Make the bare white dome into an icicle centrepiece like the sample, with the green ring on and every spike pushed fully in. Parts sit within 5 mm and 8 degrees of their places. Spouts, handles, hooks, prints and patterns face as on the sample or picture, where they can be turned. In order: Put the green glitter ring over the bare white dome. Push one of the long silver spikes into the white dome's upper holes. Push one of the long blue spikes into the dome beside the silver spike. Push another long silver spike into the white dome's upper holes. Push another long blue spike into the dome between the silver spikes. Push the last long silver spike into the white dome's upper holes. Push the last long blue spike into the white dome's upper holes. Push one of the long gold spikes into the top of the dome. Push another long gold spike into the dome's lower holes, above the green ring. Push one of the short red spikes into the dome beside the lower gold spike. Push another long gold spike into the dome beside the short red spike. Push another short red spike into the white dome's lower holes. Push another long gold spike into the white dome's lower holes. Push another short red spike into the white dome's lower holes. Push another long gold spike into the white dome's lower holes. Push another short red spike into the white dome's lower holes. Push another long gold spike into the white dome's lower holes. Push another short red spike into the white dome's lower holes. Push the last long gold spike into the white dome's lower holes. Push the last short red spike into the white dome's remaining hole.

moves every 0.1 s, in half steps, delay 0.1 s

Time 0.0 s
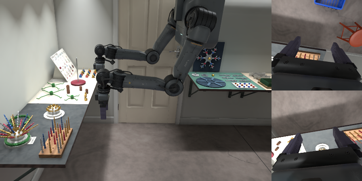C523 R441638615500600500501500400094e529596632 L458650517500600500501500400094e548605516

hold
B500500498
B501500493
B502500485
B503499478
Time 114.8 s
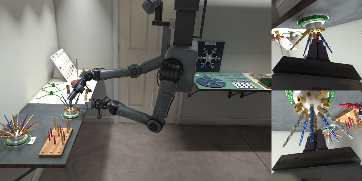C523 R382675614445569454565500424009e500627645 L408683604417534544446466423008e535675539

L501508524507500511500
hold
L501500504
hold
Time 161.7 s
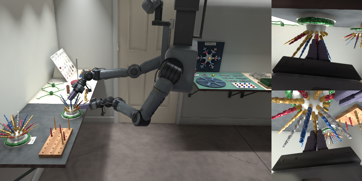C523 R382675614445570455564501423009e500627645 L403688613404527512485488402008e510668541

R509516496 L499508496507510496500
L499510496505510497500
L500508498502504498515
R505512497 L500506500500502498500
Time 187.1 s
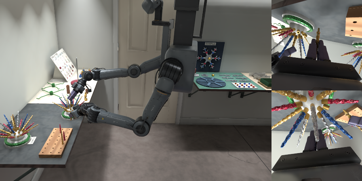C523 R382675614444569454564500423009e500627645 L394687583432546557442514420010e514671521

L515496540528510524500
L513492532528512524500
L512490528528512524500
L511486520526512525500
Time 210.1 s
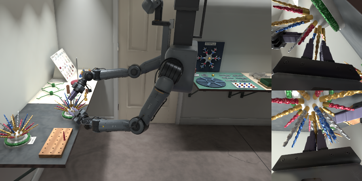C523 R383675614444569454564500423010e500628645 L389687598428493569441558444023e506668520

hold
hold
L513502487495500497500
L525504474490500494500
L534502460483500489500
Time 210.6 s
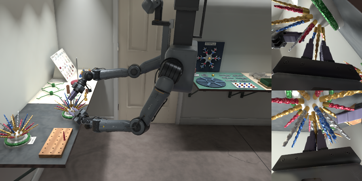C523 R383675614445569454564500423010e500627645 L391688595428497569443557442023e509669517

L539496452474500483500e533504429
L534488443469500480500
L528484434469502480500
L519480428469502480500
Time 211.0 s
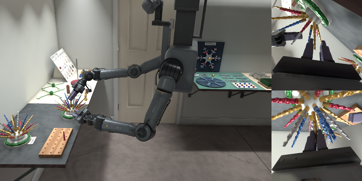C523 R383675614444569454564500423010e500628645 L398685583429522567450551430023e515668501

L513476421469500478500
L508472414469500478500
L500472408470498478500
L495476403470498478500
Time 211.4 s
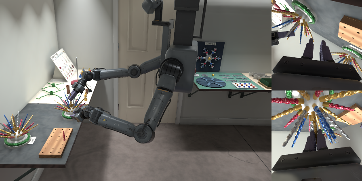C523 R383675614444569454564500423010e500628645 L400679564434548558457540419023e510659486

L491480404469498478500
L487488407469496478500
L487498413470494478500
L487512425470494478500
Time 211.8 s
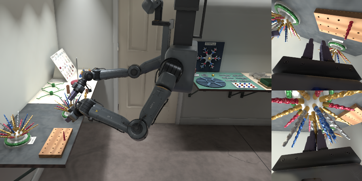C523 R383675614444569454564500423010e500628645 L397677544441569542465526410023e501648478

L490526437469494478500
L491542451469492478500
L492554465470492478500
L496558480473496481500
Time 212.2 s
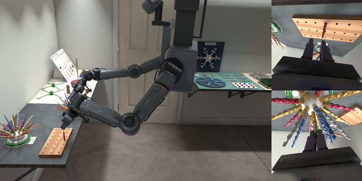C523 R383675614444569454564500423010e500628645 L394685533452585522473509404023e491642482

L496556491478498484500
L497546495485498489500
L498532498493498495500
L500518500
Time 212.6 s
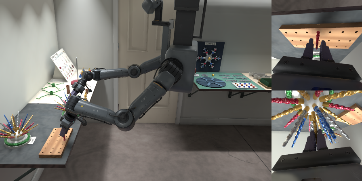C523 R383675614445569454564500423010e500628645 L393695531459590511475500403023e486641487

hold
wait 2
L502500498500500500477
hold
hold
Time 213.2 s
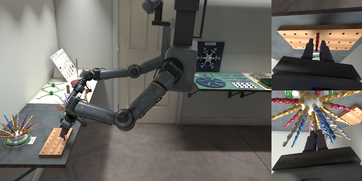C523 R383675614444569454564500423010e500628645 L393695531459590511475500403023e487641488

hold
hold
hold
hold
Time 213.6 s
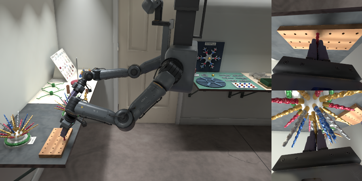C523 R383675614444569454564500423010e500628645 L393695531459590511475500403008e487641488

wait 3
L502484500
L502468502502500500500
L495468505509500496500
L489476515521500493500
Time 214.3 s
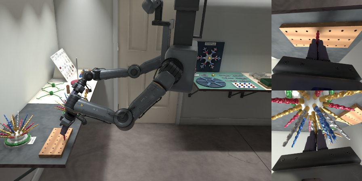C523 R383675614444569454564500423010e500628645 L393690532460591513475503403008e485640488

L479480535529498492500
L472482558535498490500
L471486580537498490500
L473490592537498492500
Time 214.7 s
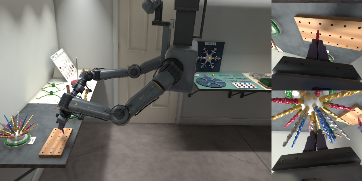C523 R383675614444569454564500423010e500628645 L387686544466587535477528407008e479638496

L479492599539500491500
L482494602539500493500
L482494604538498494500
L484498602538500494500
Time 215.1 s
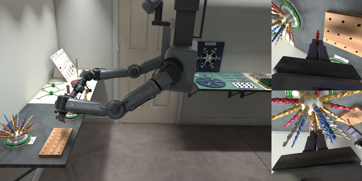C523 R383675614444569454564500423010e500628645 L383685567471576559481555419008e474636509

L483500596538500496500
L482502584536500496500
L488502558526500496500
L492500530516500497500
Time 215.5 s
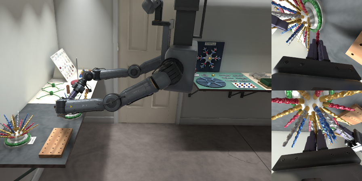C523 R383675614444569454564500423010e500628645 L379685585474560576483575436008e469630521

L497502513510500498500
L494502518508498500500
L493504522510496500500e488472519
L494502520510498498500e491476514
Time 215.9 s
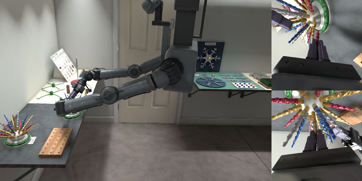C523 R383675614444569454564500423010e500628645 L377685589473554580484579441008e465623526

L499504506510502498500e493480514
L504506507512504497500
L504506509512502497500
hold
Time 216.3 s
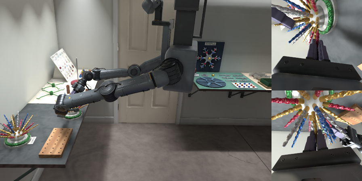C523 R383675614444569454564500423010e500628645 L377685591475547584485584448008e465621529

hold
hold
R504504499 L506508507e503508497
L507512513e505512495
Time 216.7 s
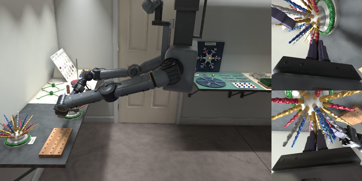C523 R383675614444569454564500423010e500628645 L377686592475547585485585449008e465621529

L507512513e503510495
R504506499 L505508513e503508497
R504508499 L506508509e502508500
R506512499 L508508508e500506502
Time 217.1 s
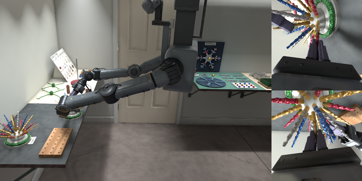C523 R383675614444569454564500423010e500628645 L378687595475547585485585449008e466623528

R508516500501500496500 L510514518500502498500e502506510
R510520500 L514518526e502506516
R512520497 L516518525500502498500e502504516
R511520495500498498500 L515516521e503504514
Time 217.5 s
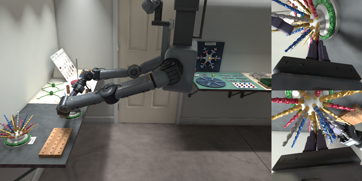C523 R383675614445570454564500423010e501628645 L379689597475547585485585449008e466624530

hold
hold
hold
R508514498500500498500 L510508508
R506508499 L508506507500500498500
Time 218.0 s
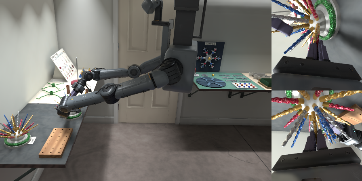C523 R383675614445570454564500424010e500628645 L379689597476546585485585449008e466624530

R504506499 L513512511500494500500e510528473
L514508507500488502500e530562440
L519506504501482504500e554594431
R506506501498500500500 L522506499499476506500e568602438
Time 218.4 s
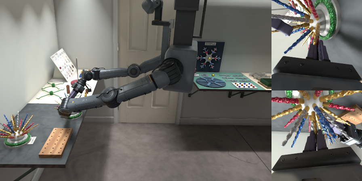C523 R382675614445570454564500424010e500627645 L379689597471546584487585449008e469630523

L524506499499472504500e575590452
L526506496500466502500e574578463
R502506498 L524506497502470502500
L518506500502478500500
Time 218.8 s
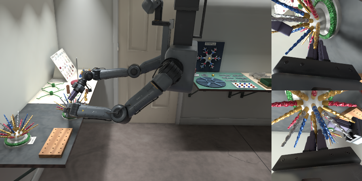C523 R383675614445570454565500424010e500627645 L384689596450545574497584446008e486652511

R504508499 L511506504501492496500
R506514499 L506510509500508492500
R505516497 L507510511500512492500
hold
